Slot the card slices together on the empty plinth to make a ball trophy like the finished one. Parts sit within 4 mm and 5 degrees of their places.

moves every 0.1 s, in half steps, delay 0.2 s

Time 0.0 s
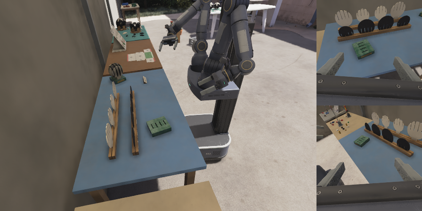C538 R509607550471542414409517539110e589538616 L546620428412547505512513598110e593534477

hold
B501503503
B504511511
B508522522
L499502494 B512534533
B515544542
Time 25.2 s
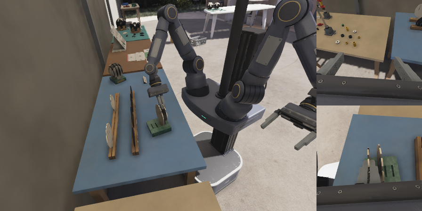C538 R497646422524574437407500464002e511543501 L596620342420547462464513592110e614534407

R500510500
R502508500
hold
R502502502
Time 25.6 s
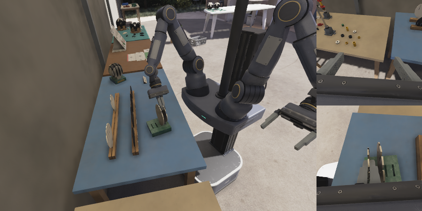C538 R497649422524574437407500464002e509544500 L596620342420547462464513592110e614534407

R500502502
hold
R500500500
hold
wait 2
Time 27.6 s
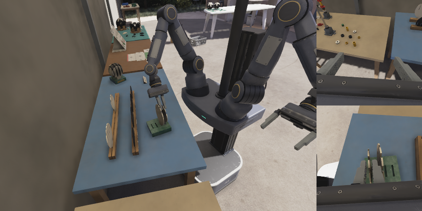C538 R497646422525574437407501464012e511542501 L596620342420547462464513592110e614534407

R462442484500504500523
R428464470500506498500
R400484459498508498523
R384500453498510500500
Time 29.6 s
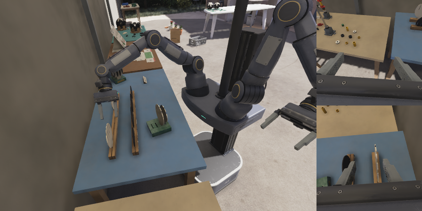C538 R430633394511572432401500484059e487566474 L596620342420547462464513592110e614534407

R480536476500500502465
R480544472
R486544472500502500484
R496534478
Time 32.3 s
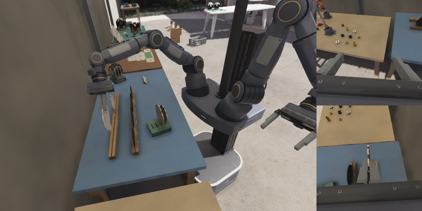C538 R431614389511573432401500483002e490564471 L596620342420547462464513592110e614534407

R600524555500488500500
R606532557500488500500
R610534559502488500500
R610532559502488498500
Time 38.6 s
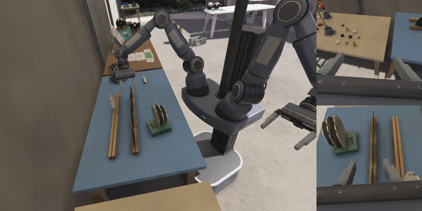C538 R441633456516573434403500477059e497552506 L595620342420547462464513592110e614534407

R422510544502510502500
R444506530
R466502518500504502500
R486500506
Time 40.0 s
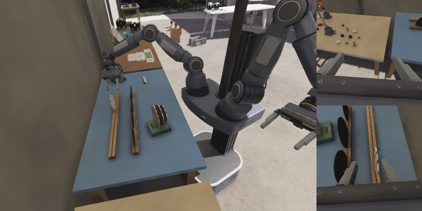C538 R416640465510574433401500486038e482568504 L596620342420547462464513592110e614534407

R498532480
R502520488
R502508494
hold
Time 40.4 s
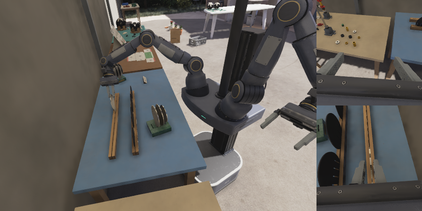C538 R414648461510574433401500485017e479572502 L595620342420547462464513592110e614534407

R502498500500500500483
hold
hold
hold
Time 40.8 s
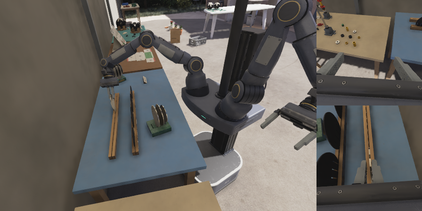C538 R414649460510574433401500485002e479572502 L595620342420547462464513592110e614534407

R502486502
R502468500
R506440498
R516420496
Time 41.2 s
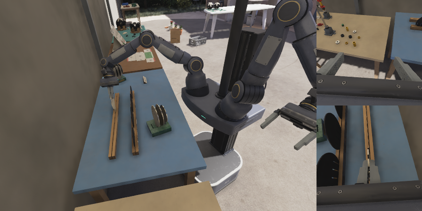C538 R414647460510574433401501485002e479572502 L595620342420547462464513592110e614534407

R542408486500496500500
R568410476500492500500
R592418466500488500500
R604430461500488500500
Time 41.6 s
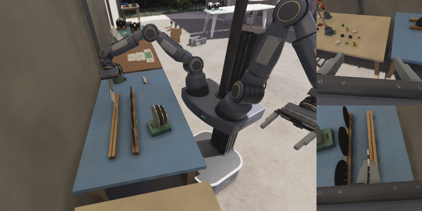C538 R420631458511574433401500484002e485564502 L595620342420547462464513592110e614534407

R610438459500488500500
R610440459500488500500
R612440459500486500500
R612440457500486500500
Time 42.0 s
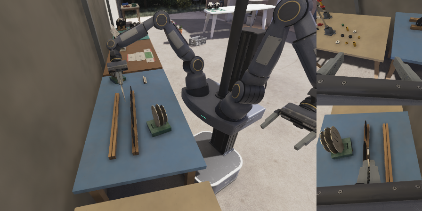C538 R441617450516574434403500476002e501549504 L595620342420547462464513592110e614534407

R604454457500488498500
R596470451498490498500
R580502442498492500500
R564534434500494500500
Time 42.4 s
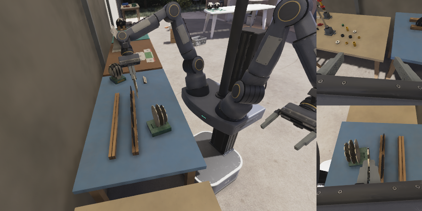C538 R463607441522574436405500468002e516541509 L596620342420547462464513592110e614534407

R546564428
R534582428
R528590436
R520588450
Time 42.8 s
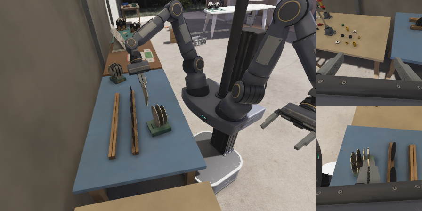C538 R475616426524574437407500464002e519539508 L596620342420547462464513592110e614534407

R516586462
R510580476
R504558490
R502538498
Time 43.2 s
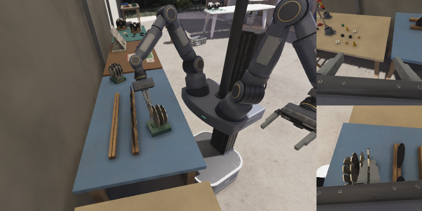C538 R479634416524574437407500464002e510543498 L596620342420547462464513592110e614534407

R502518500
R502504502
hold
hold
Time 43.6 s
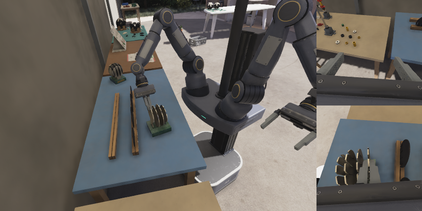C538 R479641415524574437407500464002e505546495 L596620342420547462464513592110e614534407

hold
R500502502
R500504502
R500508500
R502510500
R502510502
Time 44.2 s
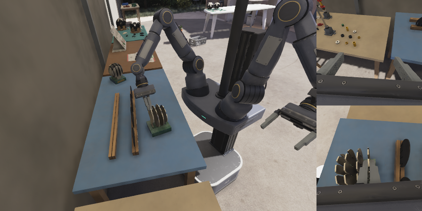C538 R479642415524574437407500464002e504546495 L596620342420547462464513592110e614534407

R502510502
R502510502
R502512502
R500512502
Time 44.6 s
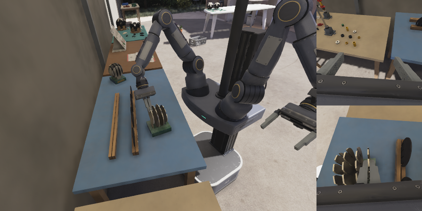C538 R479644415524574437407500464002e503547495 L596620342420547462464513592110e614534407

R500512502
R500512500
R502514500
R502512502
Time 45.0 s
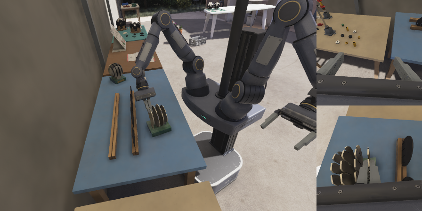C538 R479647415524573436407500464002e502548494 L596620342420547462464513592110e614534407

R502508502
hold
hold
R500498502500500500500
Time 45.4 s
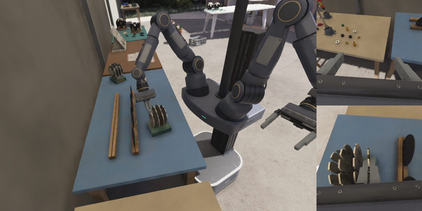C538 R479648415524573436407500464002e500549494 L596620342420547462464513592110e614534407

hold
hold
hold
R502498500500500500510
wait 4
R500488502
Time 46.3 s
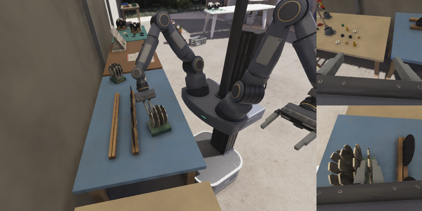C538 R479648415524573437407500464012e500549494 L596620342420547462464513592110e614534407

R500472502
R500440502500502500500
R500418500500508500508
R492422498498528500500
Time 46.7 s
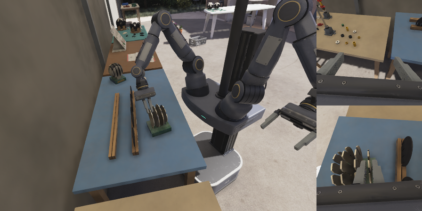C538 R479645415524573436407500465012e502548494 L595620342420547462464513592110e614534407

R482446498496550500514
R476470498494562500500
R476486500494564500514
R476496500494564500500
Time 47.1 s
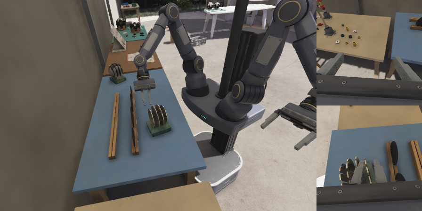C538 R476631415507572431401500489026e513541500 L596620342420547462464513592110e614534407

R476500502494564500506
R474502504496566502500
R474504506496566504505
R476504504496564504500
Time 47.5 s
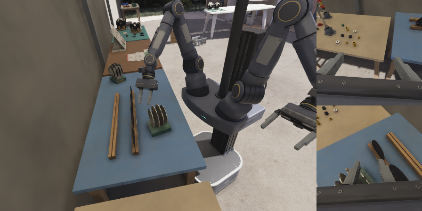C538 R471630415475569432406501535039e519539503 L596620342420547462464513592110e614534407

R476506506498566502504
R478504508500566502500
R478504510500566502503
R480506512500566502500
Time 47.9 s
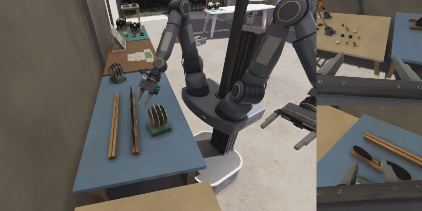C538 R466631416446568450432501574048e526536494 L596620342420547462464513592110e614534407

R480506512500564500503
R484506512500564500500
R484508514500566498500
R486508514500566498500
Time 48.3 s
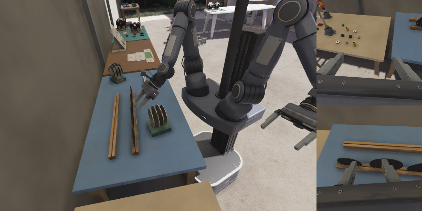C538 R462633418429567480473500596054e531537478 L596620342420547462464513592110e614534407

R488508514500566496503
R490508514500566496500
R492508514500564496500
R492506512498564498500
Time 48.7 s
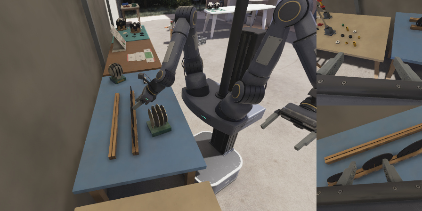C538 R459634420429569515521500598057e531542464 L596620342420547462464513592110e614534407

R494506512498564498500
R494506512498564496500
R494508510496564496503
R496508508496564498500
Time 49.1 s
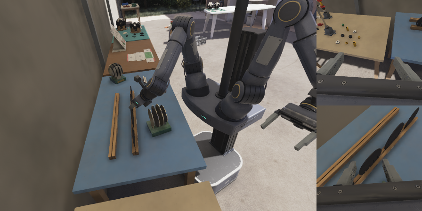C538 R457636422448571547567500574057e525552450 L596620342420547462464513592110e614534407

R498506508496562498500e450550472
R498506506496558498500e442548484
R496506506494554498500e440544496
R498504504496542498500
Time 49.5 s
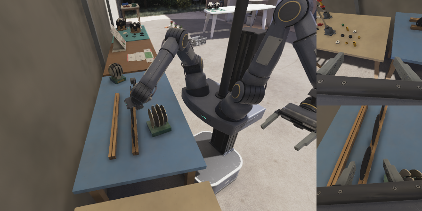C538 R457638423471573562591500542060e518560444 L596620342420547462464512592110e614534407

R500502504498528500500
hold
R500500504500504500500
hold
